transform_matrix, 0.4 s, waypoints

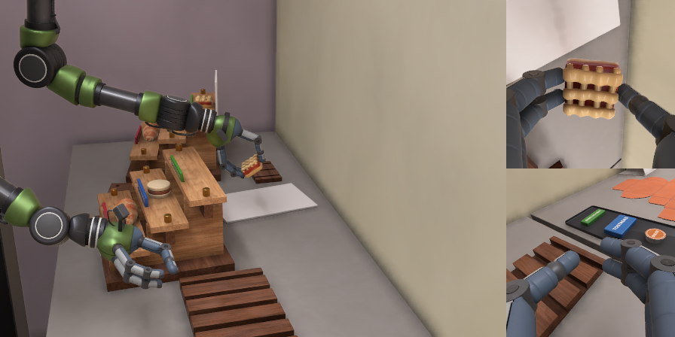R 461 -255 142, 87 -43 -26, -45 -90 0, 21, tips 0 -20 145, 12 18 147, -12 19 147. L 526 282 150, 57 15 -81, 80 12 58, 47, tips 0 33 145, 12 -31 146, -12 -32 146. Base. Camera 800 -1240 753, -16 92 -37, 99 17 0
right matrix: 0.228 -0.446 0.866 0.461 -0.118 -0.895 -0.430 -0.255 0.966 -0.005 -0.257 0.142; gripper: 0.021; thumb: 0.000 -0.020 0.145; index: 0.012 0.018 0.147; middle: -0.012 0.019 0.147
left matrix: -0.181 0.804 0.566 0.526 0.982 0.118 0.147 0.282 0.051 0.583 -0.811 0.150; gripper: 0.047; thumb: 0.000 0.033 0.145; index: 0.012 -0.031 0.146; middle: -0.012 -0.032 0.146
base: 0.000 0.000 0.000

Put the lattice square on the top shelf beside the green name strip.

right matrix: 0.227 -0.446 0.866 0.461 -0.118 -0.895 -0.430 -0.255 0.967 -0.005 -0.256 0.142; gripper: 0.020; index: 0.012 0.019 0.146; middle: -0.012 0.018 0.147
left matrix: 0.289 0.814 0.504 0.515 0.955 -0.283 -0.090 0.235 0.069 0.507 -0.859 0.175; gripper: 0.043; thumb: 0.000 0.031 0.146; index: 0.012 -0.030 0.146; middle: -0.012 -0.030 0.146
